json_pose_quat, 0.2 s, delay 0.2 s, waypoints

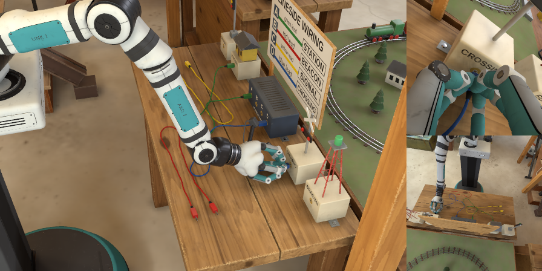R 767 -230 47, 91 -5 -42, -19 -94 -29, 7, tips 0 -11 140, 3 -1 136, 7 8 140, -2 14 140, -11 -9 141. Base. Camera 294 -1123 997, 20 73 -65, 96 -27 0
{"arm": {"position": [0.767, -0.230, 0.047], "rotation": [0.073, -0.827, 0.163, -0.533], "gripper": 0.007, "thumb": [0.000, -0.011, 0.140], "index": [0.003, -0.001, 0.136], "middle": [0.007, 0.008, 0.140], "ring": [-0.002, 0.014, 0.140], "little": [-0.011, -0.009, 0.141]}, "base": [0.000, 0.000, 0.000]}

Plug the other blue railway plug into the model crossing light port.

{"arm": {"position": [0.779, -0.232, 0.049], "rotation": [0.074, -0.829, 0.166, -0.530], "gripper": 0.006, "thumb": [0.000, 0.005, 0.129], "index": [-0.012, 0.004, 0.122], "middle": [-0.009, -0.012, 0.120], "ring": [0.008, -0.011, 0.120], "little": [0.016, 0.007, 0.117]}, "base": [0.001, 0.000, 0.000]}
